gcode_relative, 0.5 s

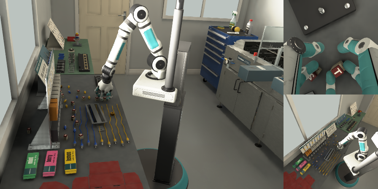R 400 107 30, 22 -30 -93, -56 74 -37, 49, tips 0 -32 147, 31 -10 146, 19 26 147, -20 27 146, -30 -10 146. Base. Camera -221 1751 883, 19 -89 -42, -97 -24 8

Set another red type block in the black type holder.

G91 G1 X-0.1 Y-0.1 Z17.1 A0.0 B0.0 C0.0 S47.1
